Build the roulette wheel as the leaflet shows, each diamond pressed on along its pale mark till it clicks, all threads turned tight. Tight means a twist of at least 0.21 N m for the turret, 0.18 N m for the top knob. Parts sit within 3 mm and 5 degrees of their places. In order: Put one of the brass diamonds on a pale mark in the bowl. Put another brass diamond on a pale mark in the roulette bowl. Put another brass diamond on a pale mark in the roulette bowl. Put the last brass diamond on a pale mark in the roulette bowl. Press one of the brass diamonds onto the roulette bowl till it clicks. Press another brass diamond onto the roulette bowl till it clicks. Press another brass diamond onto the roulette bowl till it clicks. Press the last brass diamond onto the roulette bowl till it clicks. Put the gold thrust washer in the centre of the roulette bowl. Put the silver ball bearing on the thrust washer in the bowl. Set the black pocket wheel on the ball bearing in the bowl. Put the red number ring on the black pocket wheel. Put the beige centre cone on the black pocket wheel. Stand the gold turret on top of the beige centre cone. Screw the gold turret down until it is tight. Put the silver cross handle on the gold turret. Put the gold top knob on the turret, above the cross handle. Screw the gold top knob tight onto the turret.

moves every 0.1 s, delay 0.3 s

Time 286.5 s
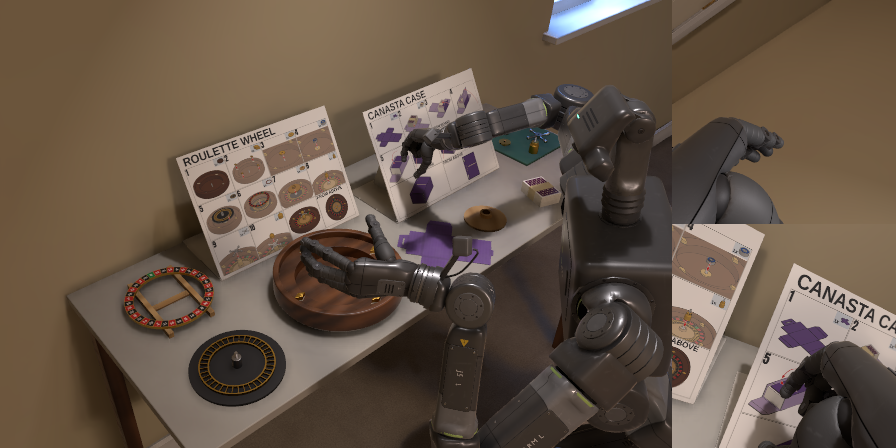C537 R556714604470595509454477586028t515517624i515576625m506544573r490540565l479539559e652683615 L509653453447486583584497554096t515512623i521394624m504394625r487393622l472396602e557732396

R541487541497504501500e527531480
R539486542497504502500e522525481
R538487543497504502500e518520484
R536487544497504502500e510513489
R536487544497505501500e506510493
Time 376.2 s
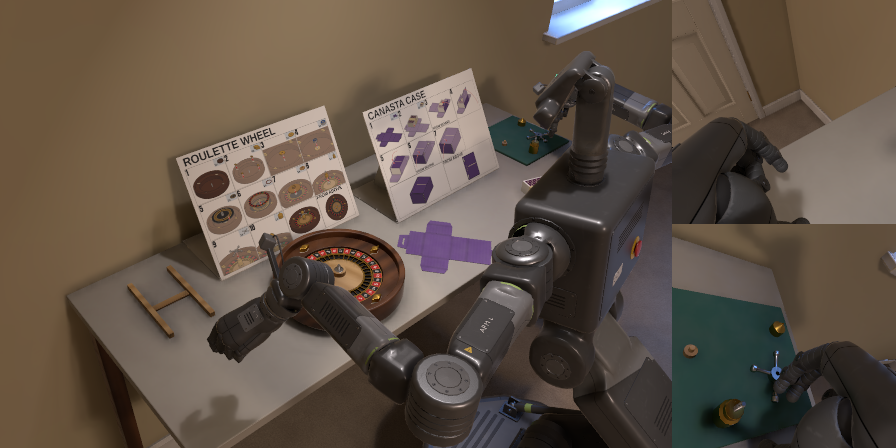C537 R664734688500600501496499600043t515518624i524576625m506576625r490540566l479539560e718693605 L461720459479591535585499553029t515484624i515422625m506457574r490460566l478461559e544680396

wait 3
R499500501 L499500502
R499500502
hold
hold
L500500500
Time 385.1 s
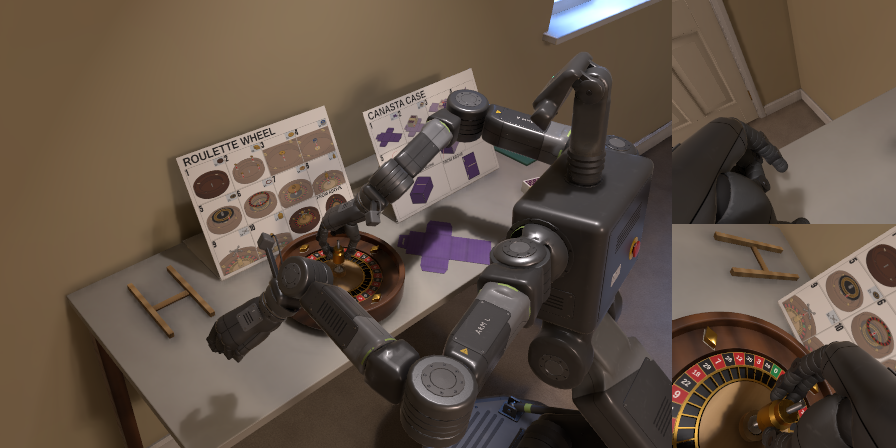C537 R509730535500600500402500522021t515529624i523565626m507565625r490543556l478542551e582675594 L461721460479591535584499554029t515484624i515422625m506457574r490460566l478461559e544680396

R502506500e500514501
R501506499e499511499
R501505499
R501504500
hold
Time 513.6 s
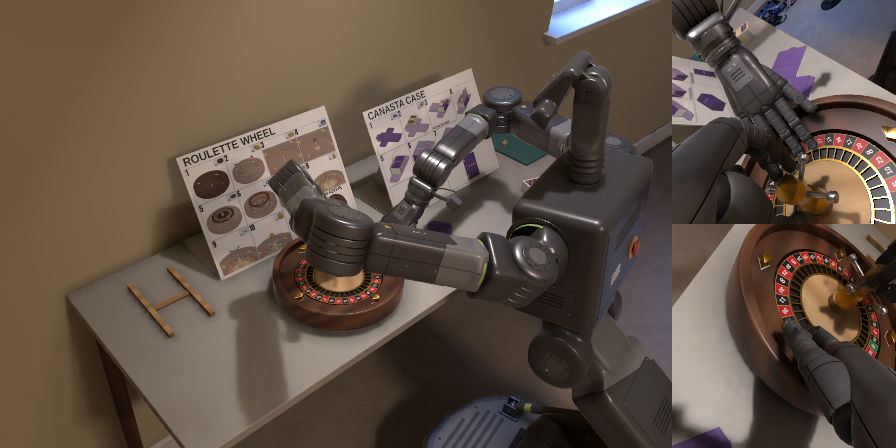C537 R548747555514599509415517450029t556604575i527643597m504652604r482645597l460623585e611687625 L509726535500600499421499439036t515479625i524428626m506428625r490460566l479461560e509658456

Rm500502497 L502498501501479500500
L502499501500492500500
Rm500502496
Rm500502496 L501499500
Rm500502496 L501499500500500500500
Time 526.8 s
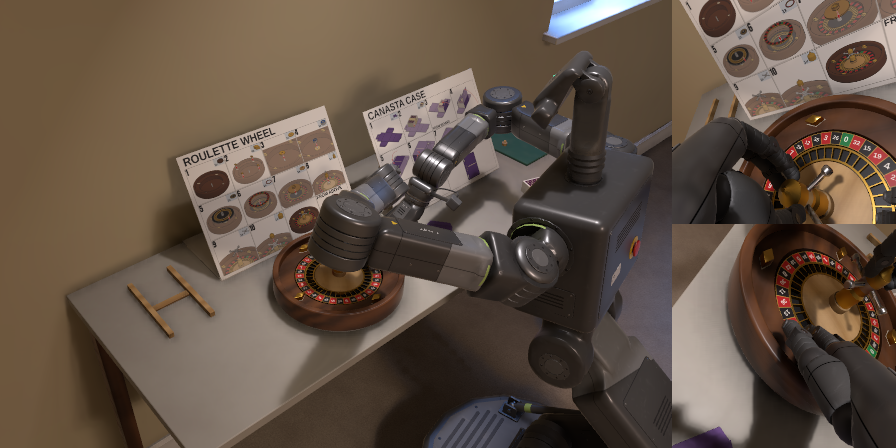C537 R548747555515599509415517450030t556604575i527643597m504654601r483645598l460623585e611687625 L509726536500600500588500452018t515472624i524439626m506439626r490458556l478458551e511653454

Rm501500499 L500499500501539500500
Rm501500500 L500498500501527500500
Rr500500501
Rr500501499
Rm500500499r500499502
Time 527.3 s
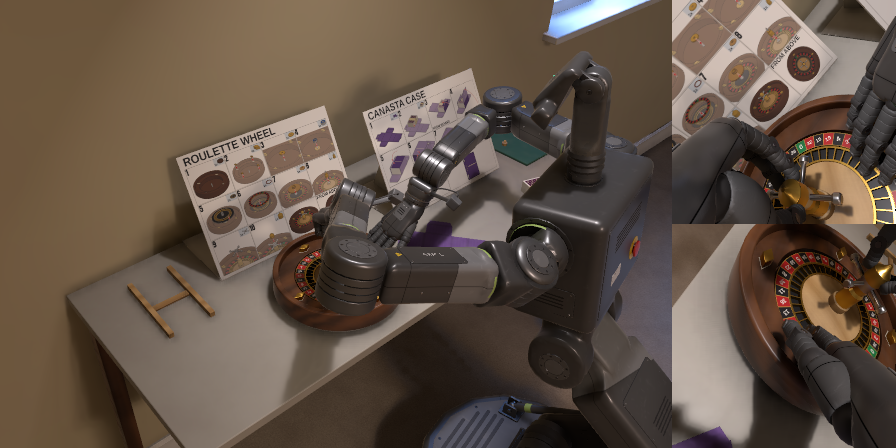C537 R548747555515599509415517450030t556604575i527643597m505654601r483645597l460623585e611687625 L509726536500600500531500405018t515472624i524439626m506439626r490458556l478458551e514659437

Rr500500501
Rm499499500 Lt500493499i499504499m500503499r500499500
Rm499499501r500500499 L502499500t500499500i500501500m500501500r500499500
L502499500500498500500t500501500i500499500m500499500r500501500e501494503
Rm500500501 L502499500499494500500t500501500i500499500m500498500r500501500e500495503
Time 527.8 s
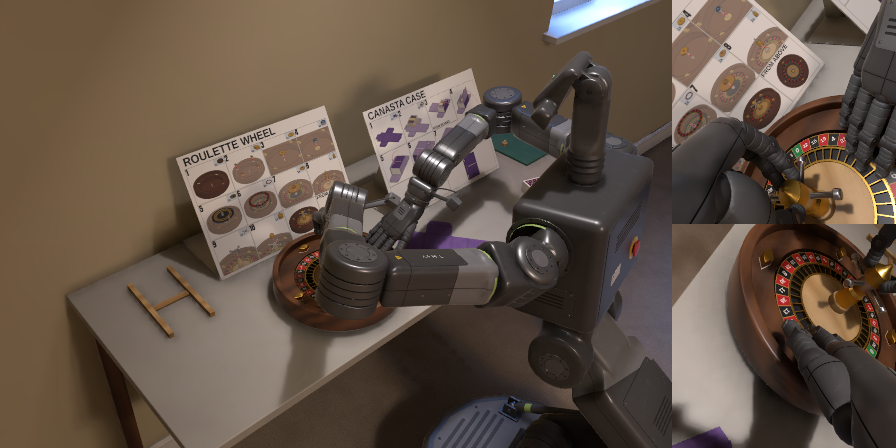C537 R548747555514599509415517450030t556604575i527643597m505654601r483646597l460623585e611687625 L509726536500600500525500403018t515472624i524439626m506439626r490458556l478458551e514660435

Rr499501499 L502499500499487500500t500502500i500498500m500498500
Rr499501498 L502500500499474500500t500502500i500497500m500498500e495508507
L501499500500462500500t500507500i500490499m500491499r500501502l500501502e491516513
L501499500500452500500t500505500i499492499m500489499r500501504l500501503e488513524
Rr500501497 L500497501501446501500t500502500m500493500l501502506
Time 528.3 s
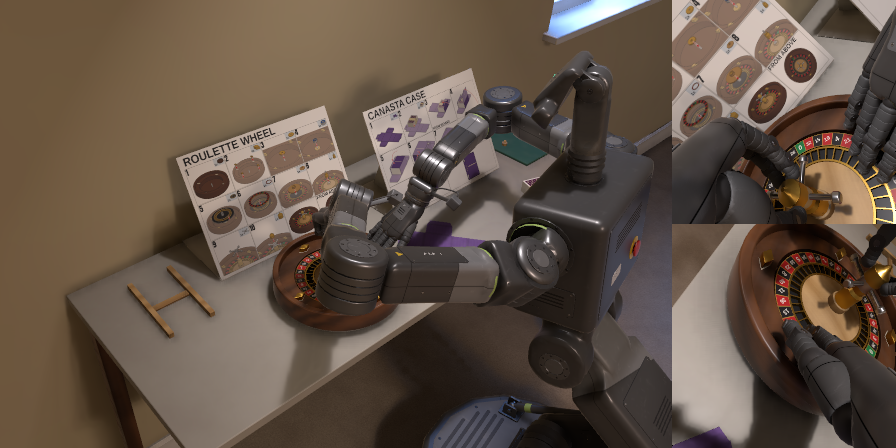C537 R548747555514599509415517450030t556604575i527643597m504654602r482645598l460623585e611687625 L509726536500600499537499407023t515474624i524436626m506436626r490458556l478458551e514659436

L501499501500443501500m500499500r500501506l501501504
Rr500502496 L501499502500442501500l500500503
Rr500502495 L502499501500442500500r500500504l500500502e499484562
Rr499503494 L502499500499441500500
Rr499504493 L501498499499441500500r499500502l500500501e508484557
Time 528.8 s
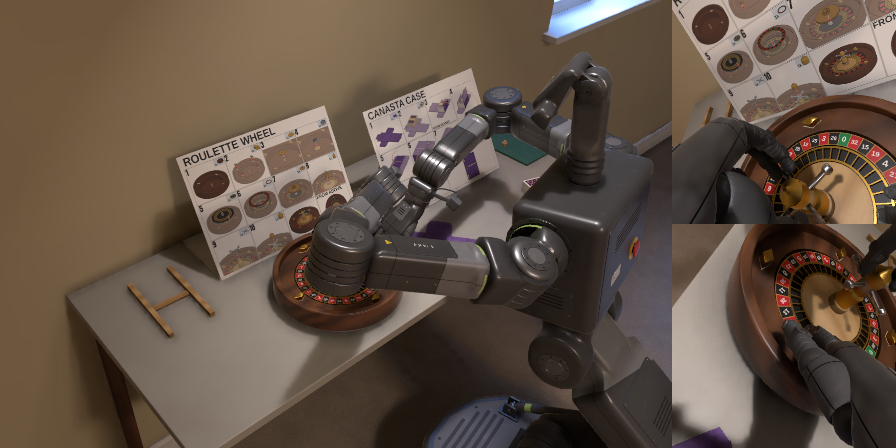C537 R548747555514599509415517450030t556604575i527643597m504654602r482644599l460623585e611687625 L509726536500600500593500464036t515479624i523428625m506427625r491460562l478460556e509662450

Rr500501499 L502500499499441500500l500500501e512480551
Rr501498503 L501499500499442500500r500500501e514481544
Rm500499501r501498504 L501498500499442500500e513488538
Rr500498503 L501499500500442500500l501501501
L500498500500442500500
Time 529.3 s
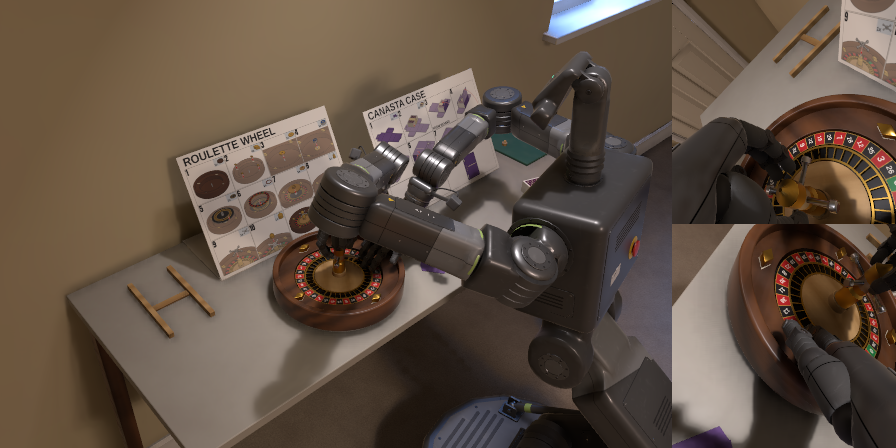C537 R548747555514599509415517450030t556604575i527643597m504654601r482647593l460623585e611687625 L509726536500600500582500557036t515479624i523428625m506427625r490460566l478460559e511654476

L500499499500442500500
Rm500498501 L501499499500443500500e498512506
L501499499500443500500
Rm500499501 L501499499500443500500
Rm500498502r500500501 L501500499500443500500
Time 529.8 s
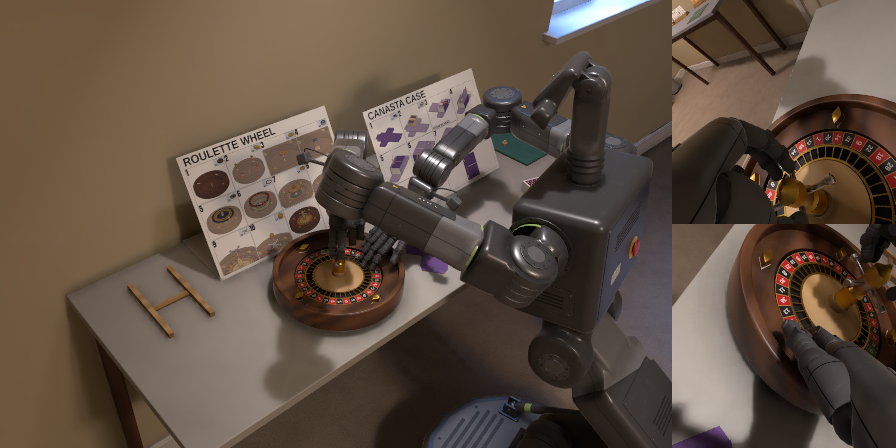C537 R548747555514599509415517449030t556604575i527643597m504654601r482645597l460623585e611687625 L509726536500600500498500600036t515479624i523428625m506427625r490460566l479461560e513655489

L501499499500442501500e492505478
Rm500498503 L500499499500443501500
Rr500497503 L500498499501442500500
Rm500498503r501496504 L501498499501443500500e496496457
Rm500500501r500498502 L501499499501443500500
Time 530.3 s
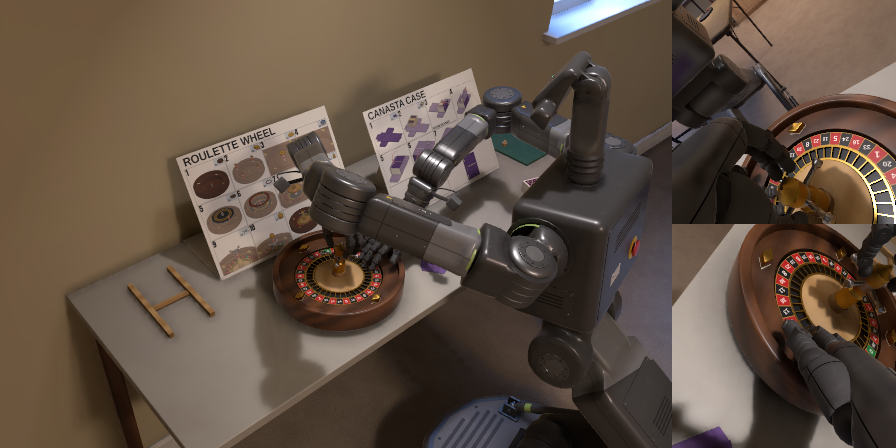C537 R548747555514599509415517450029t556604575i527643597m504653602r482645597l460623585e611687625 L509726536500600499417500556036t515479624i523428625m506427625r490460566l479461560e511659484

Rr500501499 L502499499500443500500e499500450
Rr500502498 L502500500500442500500
Rm500500499r500501498 L501499500500442500500e504506446
Rm500499500 L501498500501444501500e508502450
Rm500499501 L502498500501450501500e508506457
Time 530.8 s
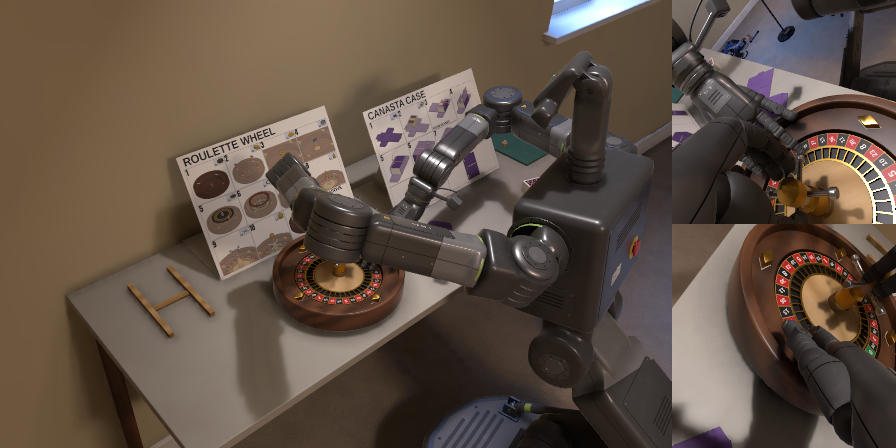C537 R548747555514599509415517450030t556604575i527643597m504654602r482644599l460623585e611687625 L509726536500600499407500463036t515479624i523428625m506427625r490460566l479461560e509658463

Rm500501499 L502498500501457501500e508502469
Rm500501498 L502498501501471500500
Rm500501498
Rm500501498 L502500500500496500500
Rm500501497 L501499500
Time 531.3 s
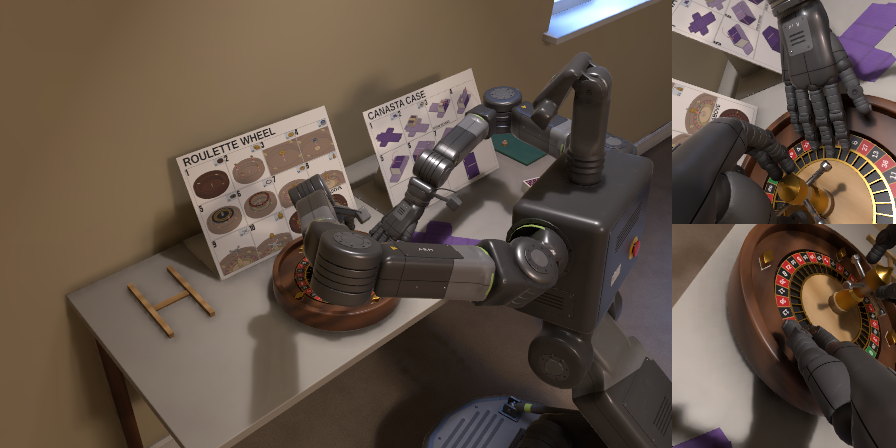C537 R548747555514599509415517450029t556604575i527643597m504653603r482645597l460623585e611687625 L509726536500600500465500406036t515479624i523428625m506427625r490460566l479461560e512660441

Rm500501497
Rm500501497 Lt500496500i500503500m500503500
Rm500501496 L502499500t500495500i500504500m500505500
Rm500502495 L503499501t500495500i500504500m500505500
Rm500503494 L503499501500501500500t500495500i500504500m500505500
Rm500500499r500499502 Lt500496500i500504500m500505500
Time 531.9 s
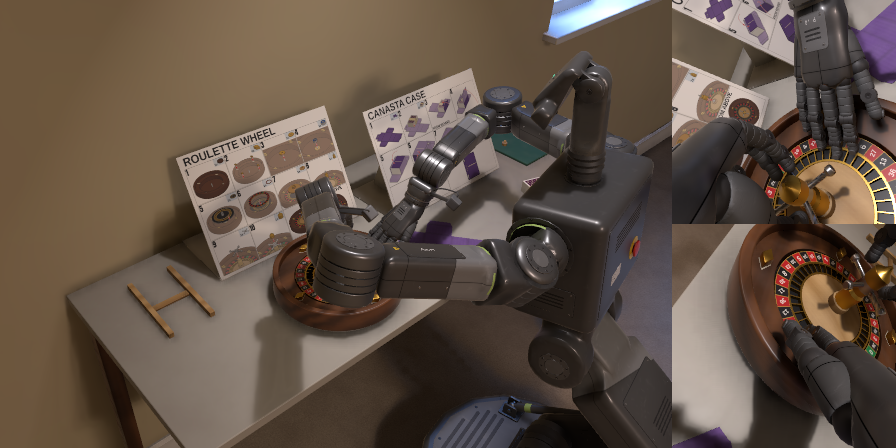C537 R548747555514599509415517450029t556604575i527643597m504653603r482645597l460623585e611687625 L509726536500600500472500404034t515478624i523428625m506428625r490460566l479461560e513659439

Rm500499502 L501499500500502500500t500501500i500504500m500505500
Rr500499501 L501499500500504500500i500504500m500505500
Rm500498504 L501499500500509500500i500504500m500500499
Rm500499502 L502499500499518500500i500505500m500499500
L501499500499535500500i500505500
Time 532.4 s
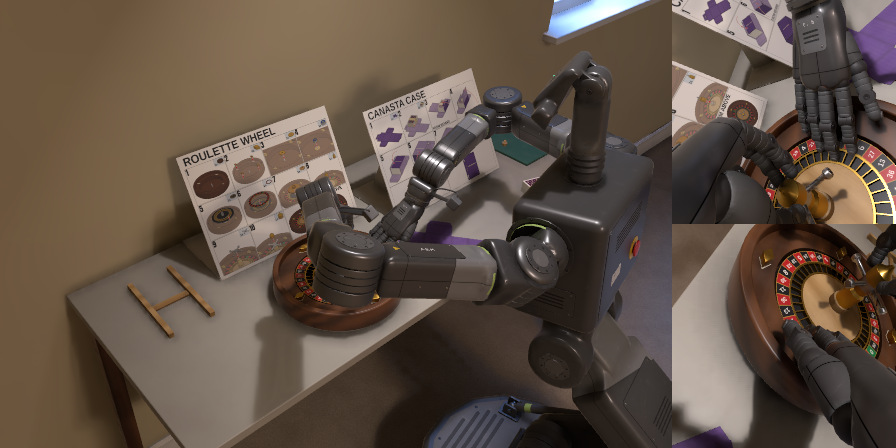C537 R548747555515599509415517450030t556604575i527644597m504654600r482645598l460623585e611687625 L510726536500600500470500404022t515473625i523435625m506436626r490460566l479461560e513659440

L501499500499551500500t500496500i500501500m500501500
L501499501500560500500t500492499i499502499m500504499r500500498l500500499
Rm500500501 L502499501500562500500t501488497i499504498m500505498r500500497l500500497
L502499501500562500500t500488497i499506498m500505498r500500497l501500497e495503557
L502499500500563500500t500488497i499508498m500507498r500500497
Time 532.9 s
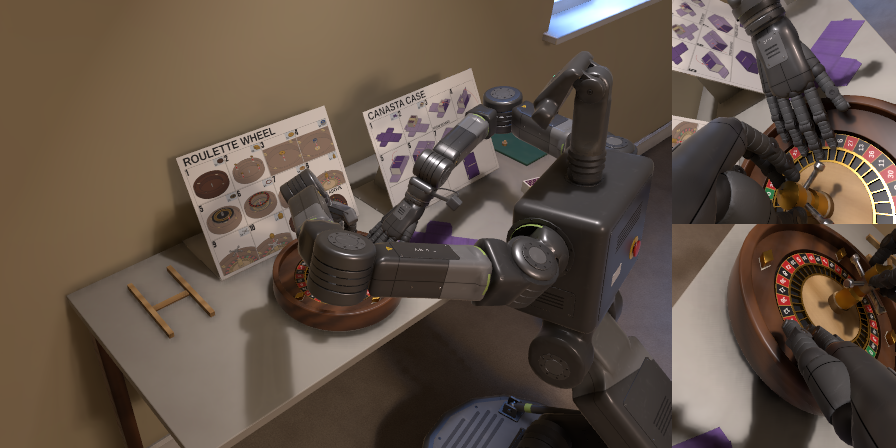C537 R548747555514599509415517450030t556604575i527644597m504653602r482645597l460623585e611687625 L510726536500600499433499426021t515474625i524439626m506436626r490460566l479461560e509664447

Rm500497503 L501499500500562500500r500500497l501499497
Rr500501500 L501499500499562500500r500500497
Rm499498502 L501499501499562501500r500500497l500500498e509492544
Rm499501498 L501499501499562501500r500500497l500500498e514477539
Rr500501499 L501499501500562501500e516470533
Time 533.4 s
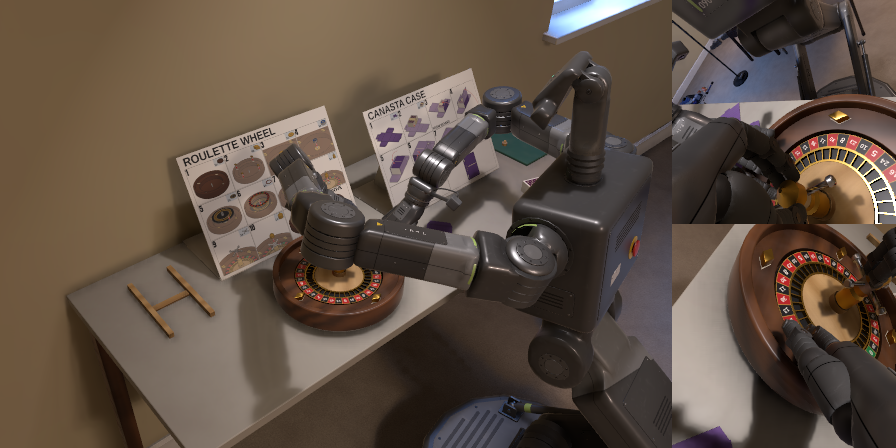C537 R548747555514599509415517449030t556604575i527643597m505654602r482644598l460623585e611687625 L510726536500600501402500519018t516472625i524439626m507438626r490460562l479461556e507666472

Rr500501498 L501499500500563501500e516470523
Rm501500500 L501499500500563501500t499488497r499499498l500499499
Rm501500501 L501499500500562501500e507483502
Rr500501499 L501499500500562501500
Rm500499501r500502498 L500499500500562501500r500498499l500499499
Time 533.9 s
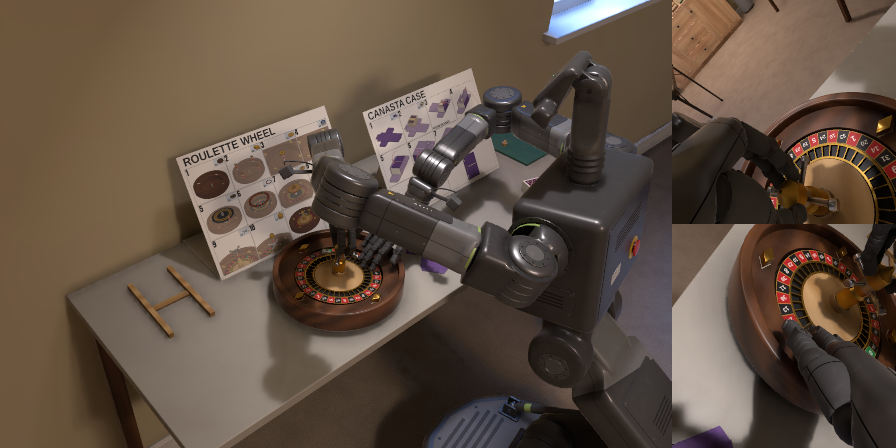C537 R548747555515599509415517450030t556604575i527643597m504654601r482646597l460623585e611687625 L510726536501600500467500594018t516472625i524439626m507438626r491460558l479460553e512657489

Rr500501499 L500499500501563501500e500485477
Rr500500499 L501499500501561501500
L502499500501552500500
L502499500500541500500e493502469
L501499500500524500500
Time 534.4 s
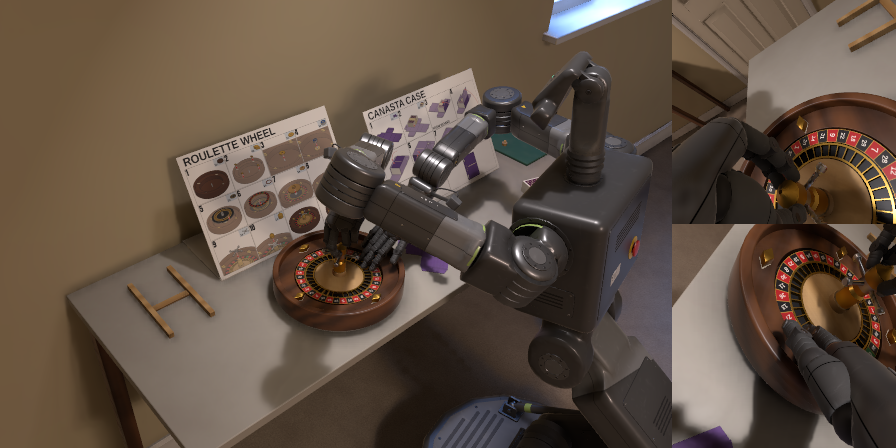C537 R548747555515599509415517450029t556604575i527643597m505653602r483645598l460623585e610687625 L510726536500600499564500577018t516472625i524439626m507438626r490458556l478458551e514651485

hold
Rr499502497 Lt498491498i499505498m499504498r500499500
Lt498490497
Rr499502496 Lt498489497i499506498
Rr498502496 Lt499495499i500503499m500502499
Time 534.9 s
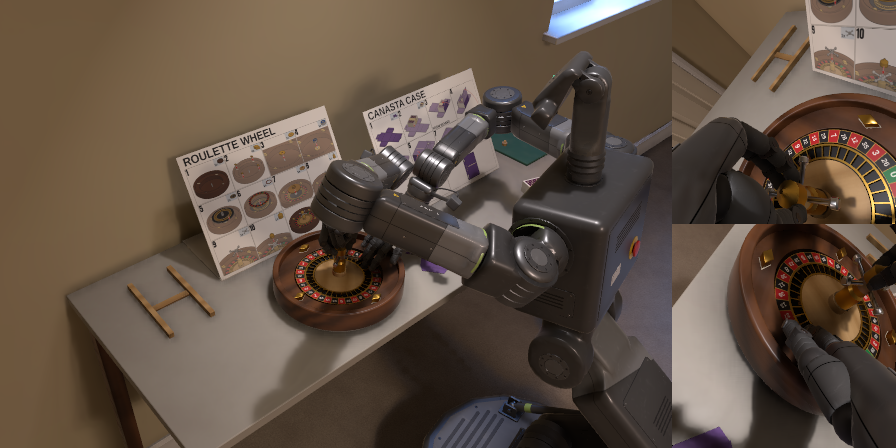C537 R548747555514599509415517450029t556604575i527643597m505653602r483643600l460623585e611687625 L510726536500600499596500529018t516472625i524439626m507438625r490458556l478458551e512650474

Rr498502495 Lt501500500i500500501m501500500r500501500
Lt500501500i500499500m501499500
Rr500502495 L501499500500499500500t500502500i500499500m500499500
Rr501500500 L501499500501497500500t500502500i500498499m500498500
Rr501498504 L501499500500493500500t500503500i500497500m500497500
L501499500500484500500t499508500i500489500m500490500r500502502l500501501
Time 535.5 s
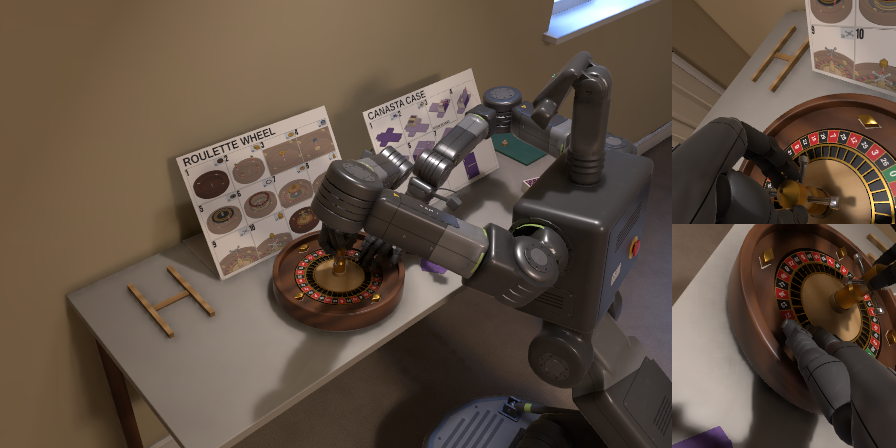C537 R548747555515599509415517450029t556604575i527643597m505653602r481645596l460623585e611687625 L510726536500600499596500530022t516474625i524437626m507437625r490458556l478458551e512650474

Rr500500501 L501499500500472500500t499507500i499489500m500490500r500501506l501502505
L501499500500464501500t499503500i500493500m500493500r500501506l500501504
L501499500500461501500m500498500r500500503l500501503
R501500500 L502499500499470501500r500500502l500500502e504502520
R501502500m499500501 L503498501499484502500r500500502
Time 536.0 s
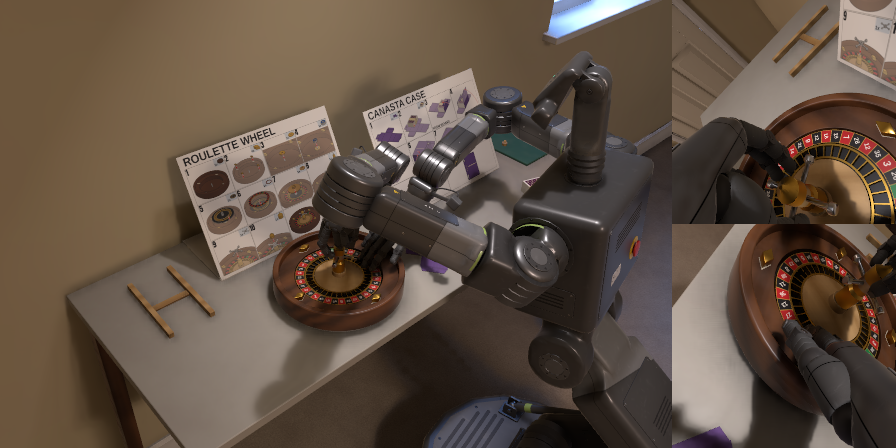C537 R548747555514599509415517450030t556604575i527643597m505654602r482645597l460623585e611687625 L510726536500600500584500554040t515481625i524426626m507426626r490459560l479460554e513650478

R501503499 L505498501498496504500l500500502e508491514
R501505499 L505499502498500505500r500500502e509489513
R501506499 L505499502498501504500r500500502l500500502e508492513
R501508500 L503500501498500503500e505496509
R501507500 Ll501500501
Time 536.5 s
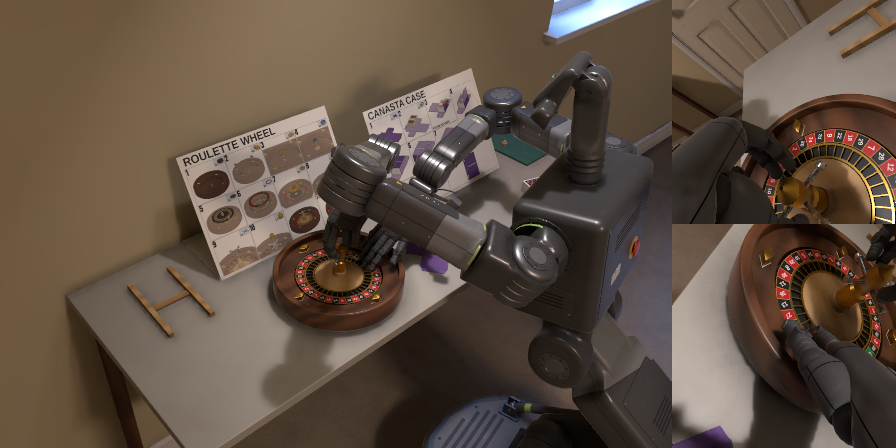C537 R548748555514599509415517450030t556604575i527643597m504654602r482645597l460623585e611688625 L511726536496600498561504579040t515481625i524425626m507425626r490460564l478460557e514651487

Rm501499500r501499501 Ll501501501
L500499500
R500504499r501498502
Rm501498501
Rm501500499
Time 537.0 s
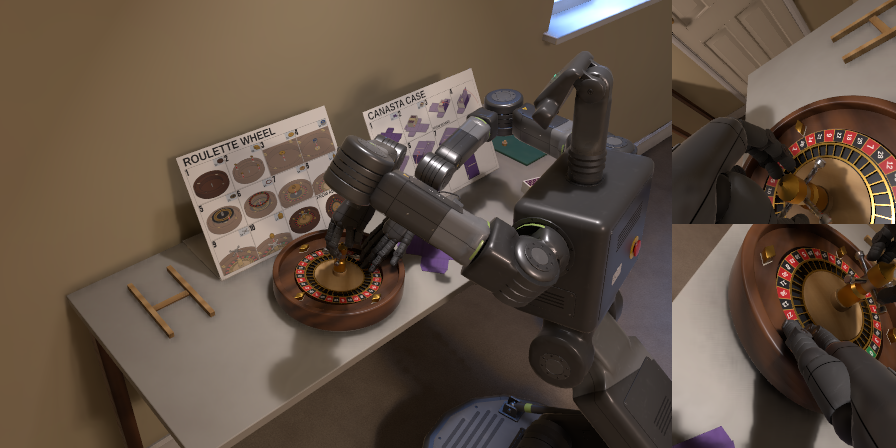C537 R548749556512599508415514449030t556604575i527644596m504654601r482646596l460623585e612689625 L512726537493600496561508579040t515481625i524425626m507425626r490460566l479461560e517648491

Rm500499500
Rm500500499r500499502 L499500498
Ri499499501m500498500
Rm501500497 L499500498
Rm501501496
Rm501502496
Rm501500499 L500499499
Rm501500500 Lt500495500i500505500m500504500
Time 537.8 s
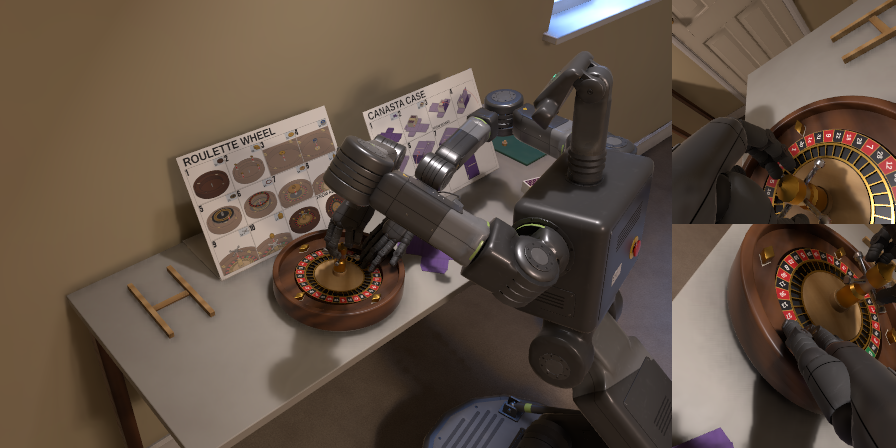C537 R548749555511599507415513450030t556604575i527644597m504654600r482646597l460623585e612689625 L511727537493600496561508579040t515481625i524425626m507425626r490460566l479461560e517648490

Rm501500501 L499499497t500494500i500507500m500506500
Rm501500502 L498500496t500494500i500507500m500506500
Ri500498502r500497502 L498500497t500494500i500507500m500506500
Rm500499502 Lt500495500i500507500m500506500
Ri500498502 Lt500495500i500507500m500506500
Ri500498503m500501499r500497503 Lt500500499i500507499m500506499
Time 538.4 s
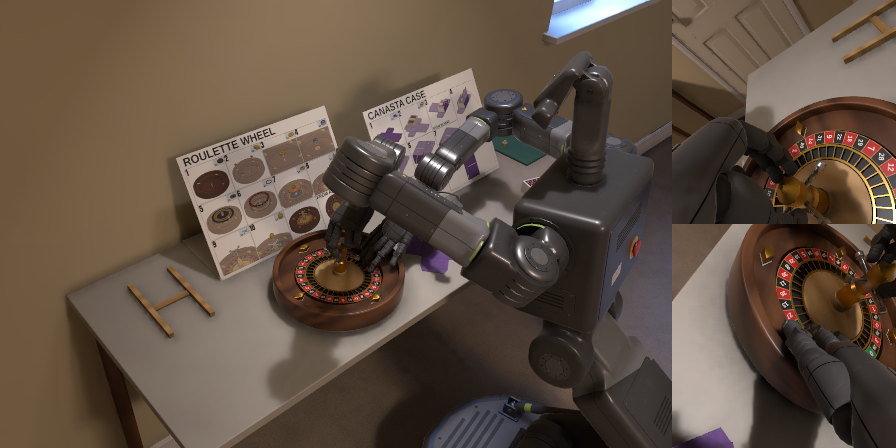C537 R548749555512599508415514450030t556604575i527644596m504654600r482646596l460623585e612689625 L511727536493600496561508579029t515475625i524432626m507431626r490460566l479461560e517648490

Rm500501500 L500499499500502500500i499502499m500506499
L500499499500505500500t501488497i498507498m500504498
Rm501499502 L500499500499510500500t503473492i497513496m499509496r500500498l500500498
L500499500499514500500t504463485i497519493m499514493r500500497l501500497
L499499500499518499500t503470489i497516494m499512495
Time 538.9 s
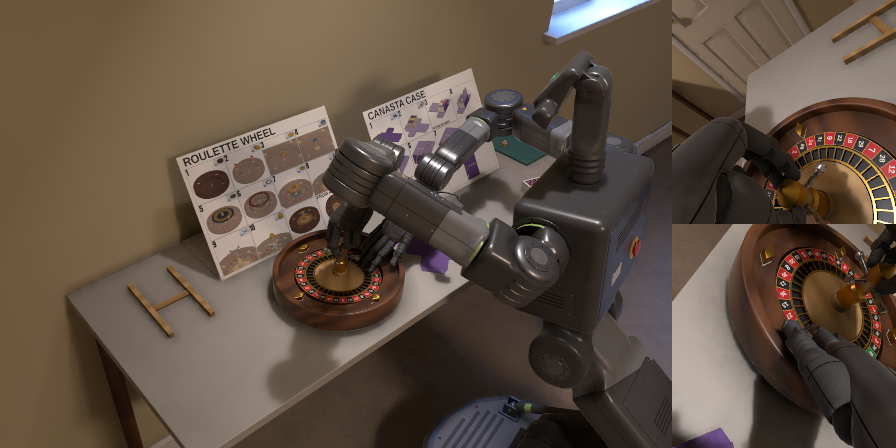C537 R548749555512599507415514449030t556604575i527644596m504654601r482645596l460623585e612689625 L511727536493600496561508578020t515474625i524439626m507439625r490460566l479461560e516648489

Rm500499501 L499499500499521499500t502471489i497516494m500512494r500500497l501500497
Rr500498503 L499499501499522499500t503468487i497518493m500514493r500500497
Ri500498502 L499499501499522499500t503464484i497520492m500515492l500500498
Rm500499501r500497503 L500499501499521499500t503461481i496521491m499517491r499500497l500500498
Rr500498502 L500499501499522499500i495520491l500500498
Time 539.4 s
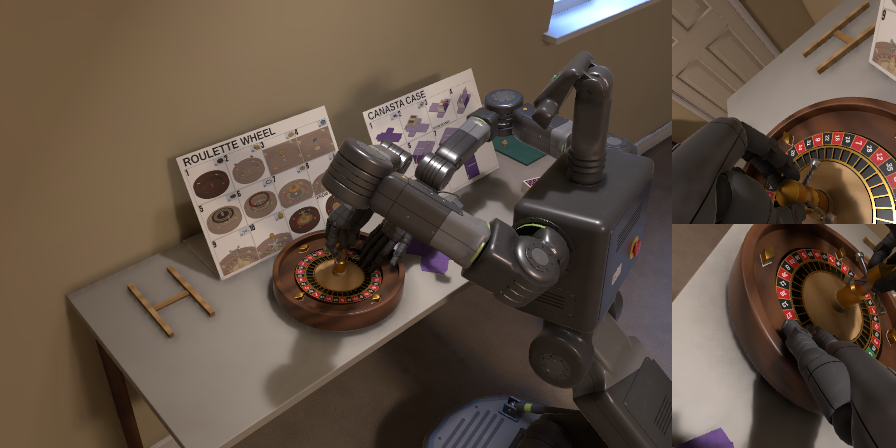C537 R548749555511599507415513449030t556604575i527644597m505654602r482644597l460623585e612689625 L511727536493600495579509561016t516471625i524439626m506439625r491460563l480461556e516647486

Rm500499501r500498502 L500499501499522499500r500499497l500499498
Ri499498502r500498503 L500499501499522499500
L500499501499522499500e500495484
Rr500498502 L500499502499520499500r499499499l500499499
Rm499499501r500499502 L501499502499513499500
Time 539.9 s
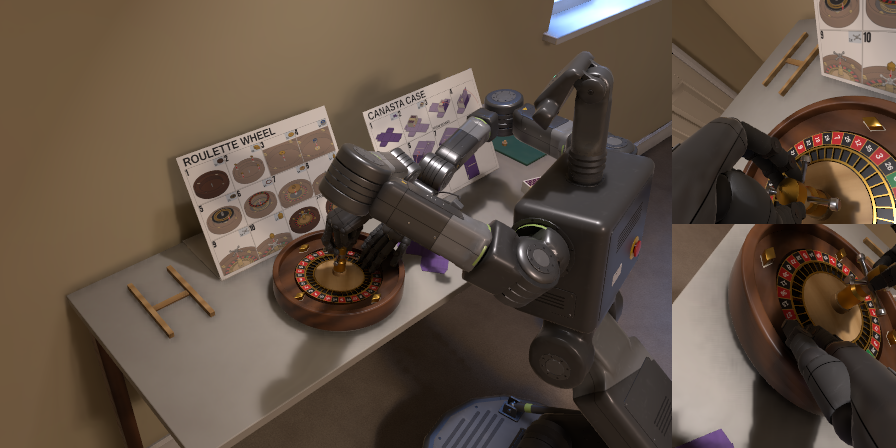C537 R548749555511599507415513449030t556604575i527643597m505653602r483644598l460623585e612689625 L510727536493600495595508529015t516470624i526441626m507439625r490460558l479461553e515646480

Ri499499502r500499501 L501499502500506499500
L500499502t500462482r500499499l500499499
Rr500495506
Ri499498502r499500500
Ri499497503m498499501 L501499502500506500500
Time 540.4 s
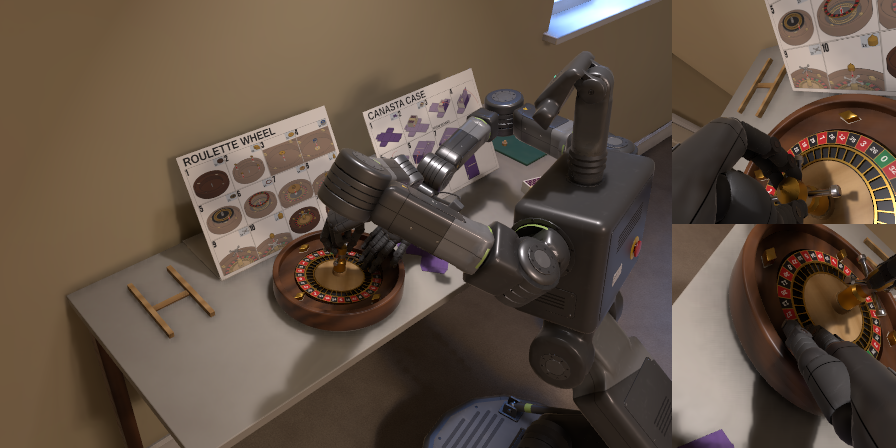C537 R548749555511599507415513449029t556604575i527643597m505653602r483645598l460623585e612689625 L511727536492600495600508504015t518469624i526440626m507439625r490459557l478459552e515645474

Ri499498502 L501499501500513499500
Ri499499500m498499502r500498501 L501499501499520499500
Ri499499501m498498502 L501499501499522498500t498463482r500499500
Rm498499501r499500500 L501499502499518499500
Rr499499501
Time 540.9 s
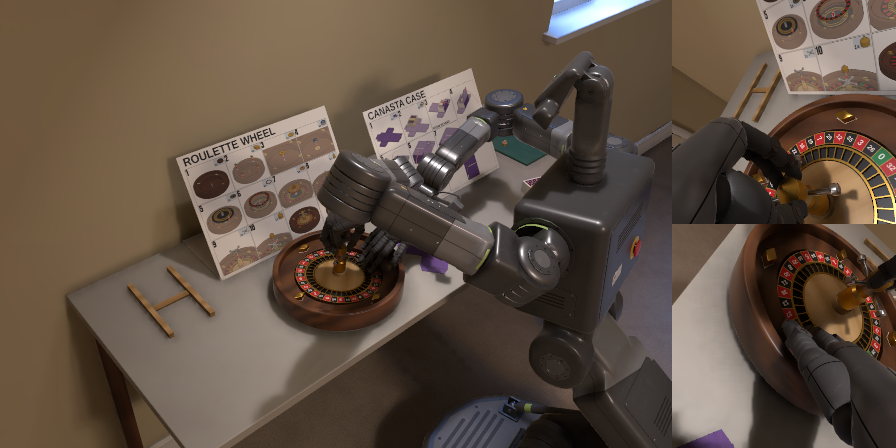C537 R548749555511599507415513449029t556604575i527643597m505653602r482645598l460623585e612689625 L511727536492600495600508497015t519469624i526440626m507439625r490458556l478458551e514645472

Ri499499501m497498502r499499501
hold
Rm497498503 Lt495462482
Rm497499502 L501499501500503499500
Rm496498503 L501499500500510499500
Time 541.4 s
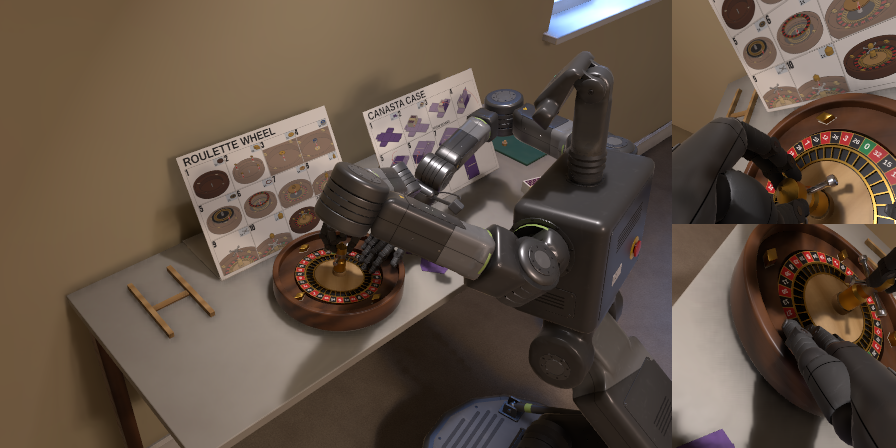C537 R548749555511599507415513448029t556604575i527643597m505653602r482645597l460623585e612689625 L510727536492600495597507475014t520469624i526440626m507440625r490457556l478458551e514646466

Rm496498502r499498502 L501499500499517498500e496510478
L501499500499521498500e494516471
L501499500499520499500t494462482
Rm496499502r499498502 L502499500499514499500
Rm495499502r499499502 Lt492462482
Rm495499501 L501499500500502499500
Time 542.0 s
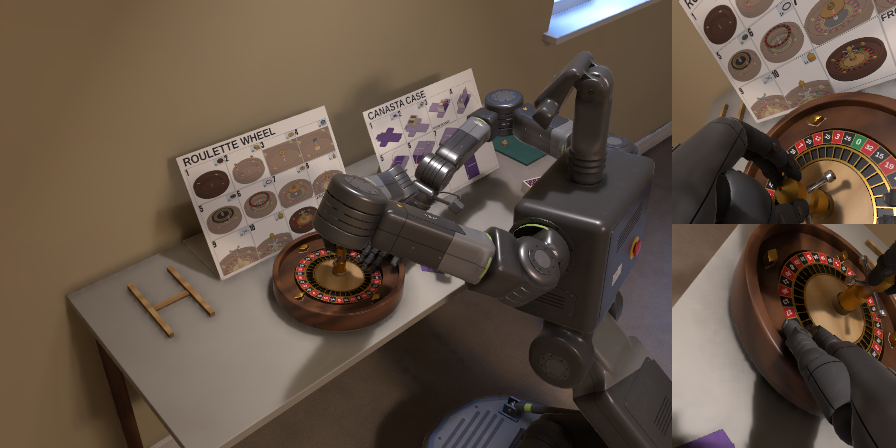C537 R548749555511599507416513448029t556604575i526643597m505653602r483644597l460623585e612689625 L510727536493600495591505459015t520470624i526440626m507440625r490457556l478458551e513649459

Rm495500500
Rm495498501 Lt494464483i495519492m499516492
Ri500500501m494499501r499499501 Lt494482494i497509497m499508497
Rm494501498r499499500 Lt500501500i501500500m499500500
Rm494500500 Li501499500m500499500
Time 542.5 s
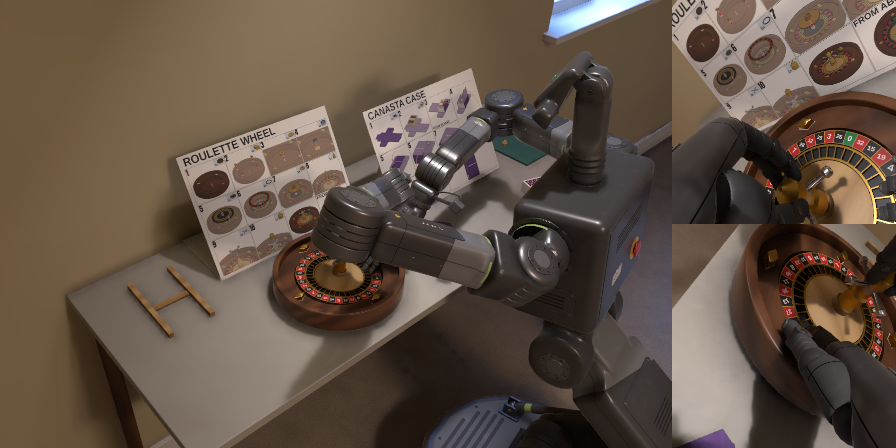C537 R548749555511599507416513448029t556604575i526643597m505653603r483645598l460623585e612689625 L511727536492600495585504448015t520469624i526440626m507440625r490457556l478458551e512650455

Ri501500500m494500499r499499501 L501499500t499502500i501499500m501498500
Ri501499500r499498503 Lt499502500i500499500m501498500
Ri502499500r500498503 Lt499503499i500498499m500498499
Ri502500500m495498501 Lt498507500i499491499m500492499r500500503l500501501
Lt496509500i498488499m500487499r500501504l501502505
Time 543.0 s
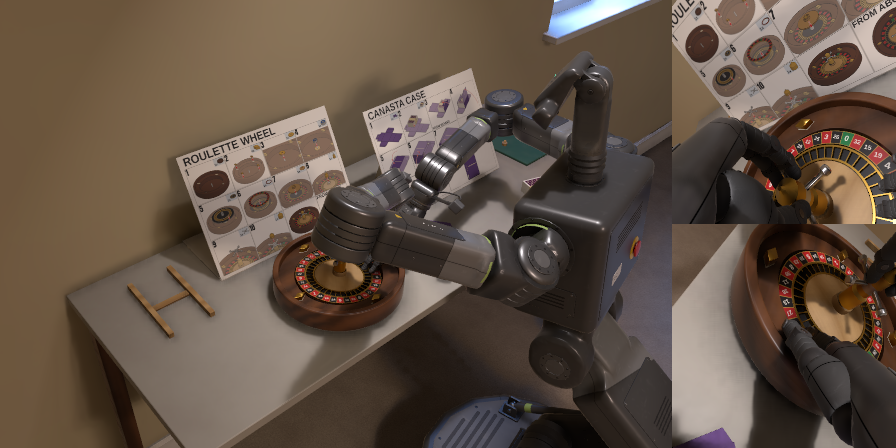C537 R548749555511599507415513448030t556604575i526644597m504654602r482645596l460623585e612689625 L511727536493600495585504448019t521471624i526437626m507437625r490457556l478458551e512650455

Ri502500499m496498502 Lt496506500i498491500m500491500r500504505l500501504
Ri502500499 Lt497503500i499497500m500497501r500502505l500501503
Rr501498502 Lr500499504l501502503
Ri502500498 Lr500499503l501501503
Ri502500498m497498503 Lr500500502
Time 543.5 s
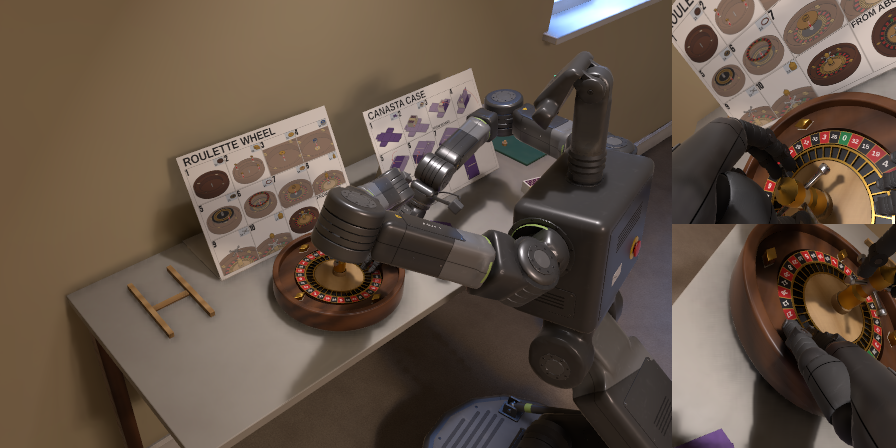C537 R548749555511599507415513449030t556604575i526644597m503653601r482645597l460623585e612689625 L511727536493600495585504448040t517480624i524426625m507425624r490459560l478460555e512650455

Ri502501497 Ll500500502
R501502501i502502496m497499502 L499497499501500499500r500501501
R501499501i502502495m497499501 L496495497503500496500l500500501
R501496501i502503494m498499500 L495488497503500494500
R501494500i502504493m498499501 L496481496503500495500
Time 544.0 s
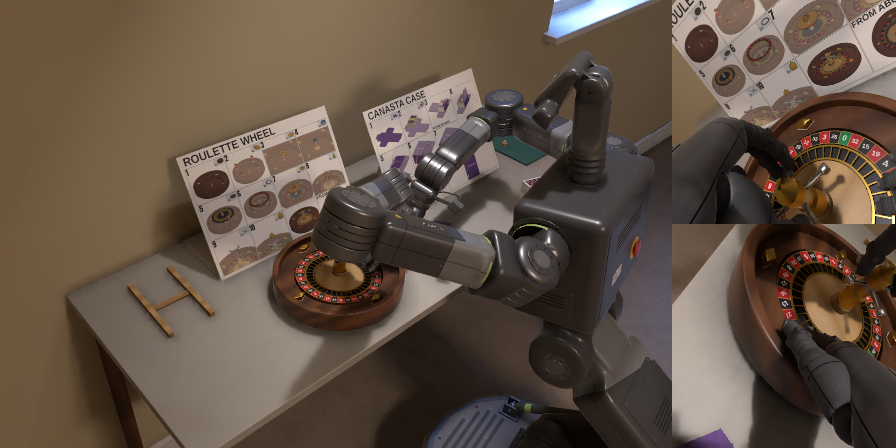C537 R548749555511599507415513449029t556604575i527643598m503653602r482645597l460623585e612689625 L511727536493600495585504448041t515481624i524425625m507425625r490459565l479462559e512650455

R501488500i501503494 L494474493502500497500
R502480500i499502497m499499501r501499501 L490472487
R504474503i499501499m500499501 L482472479
R507471509i499501499m502501499r500501499 L475475471
R513471520 L471479468e511512461
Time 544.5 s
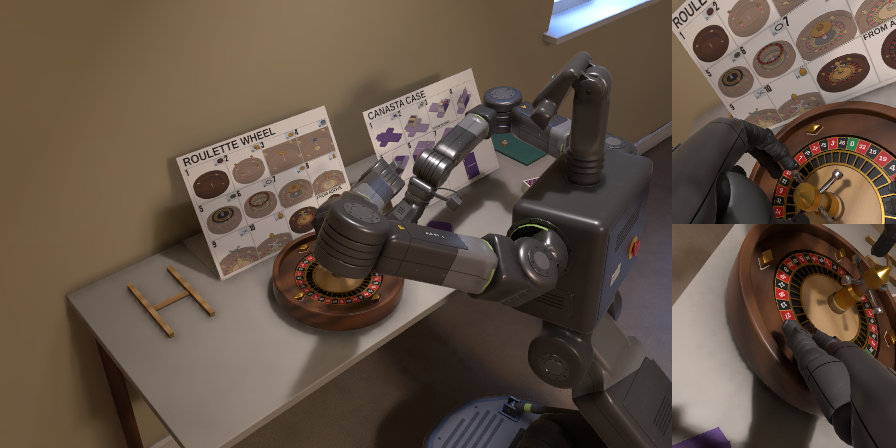C537 R548746555514599509415517449030t556604575i529645595m502653602r482644598l460623585e611687625 L508719534500600500585500448041t515481624i524425625m507425625r490460566l479461559e514650447

R519470530m502501499 L473483470
R524470536m501500500 L479485476e507516474
R524472535 L485489482e504516482
R520477530 L491493489
R515483522
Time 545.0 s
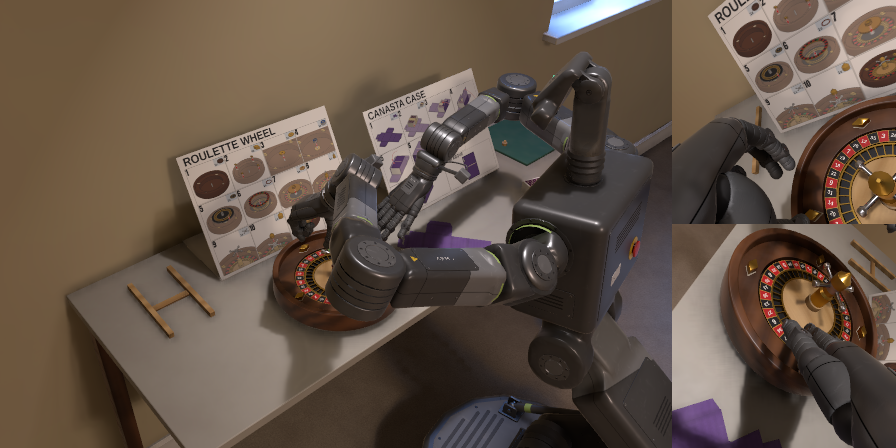C537 R553732564514599509415517450031t556604575i527646595m504654602r483644598l460623585e618680629 L496709521500600500585500448041t515481624i524426625m507425625r490460566l479461559e519654430

R510489513
R505495506
hold
hold
hold
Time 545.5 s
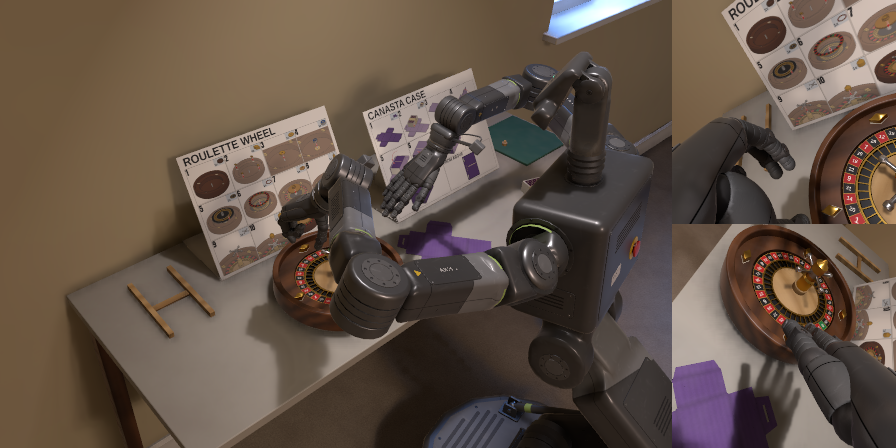C537 R561724575515599509415517450031t556604575i527646595m504653602r483644598l460623585e633676634 L492707517500600500585500448041t515481624i524426625m507425625r490460566l479461559e520659425

hold
hold
L502499501
hold
L502498501
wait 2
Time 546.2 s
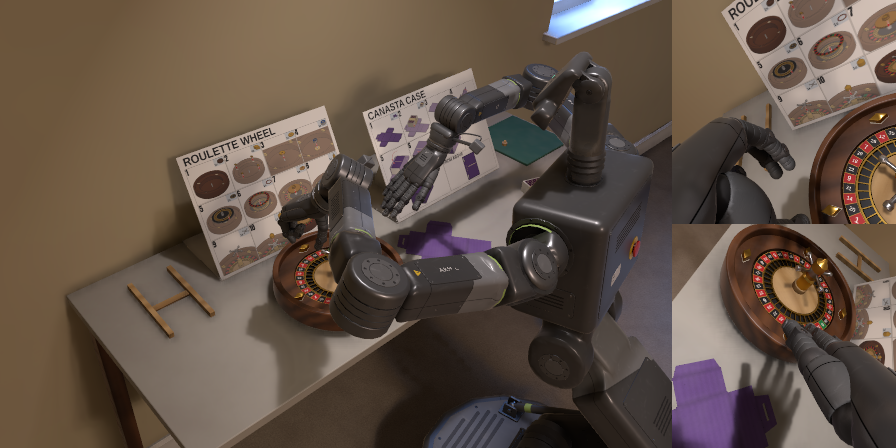C537 R561724575515598509415517450031t556604575i527646595m504653602r483644598l460623585e633676634 L492707517500600500585500448041t515481624i524426625m507425625r490460566l479461559e520658425

hold
hold
hold
hold
hold
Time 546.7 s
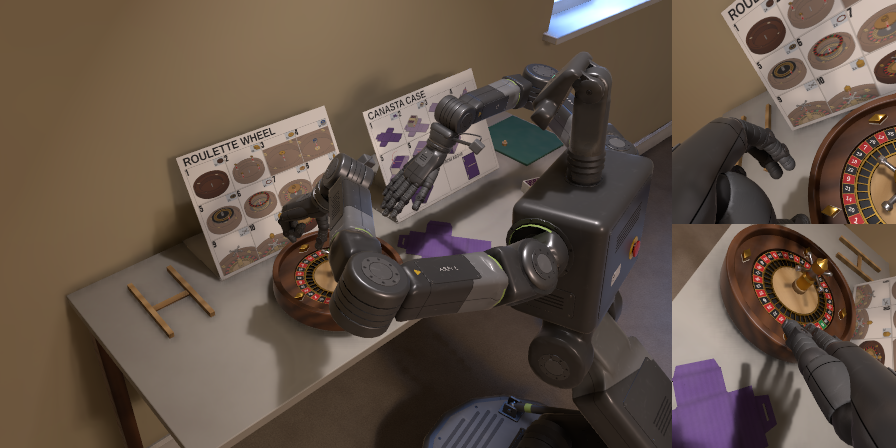C537 R561724575515598509415517450031t556604575i527646595m504653602r483644598l460623585e633676634 L492707517500600500585500448041t515481624i524426625m507425625r490460566l479461559e520658425

hold
hold
hold
hold
hold
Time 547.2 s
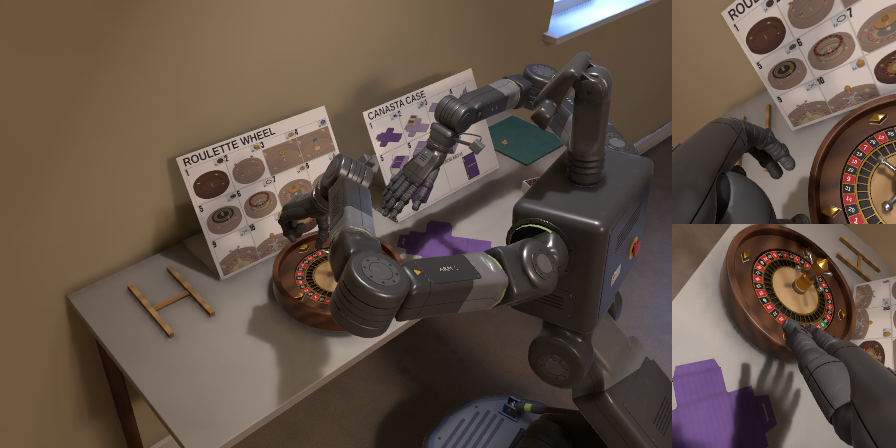C537 R561724575515598509415517450031t556604575i527646595m504653602r483644598l460623585e633676634 L492707517500600500585500448041t515481624i524426625m507425625r490460566l479461559e520658425

done
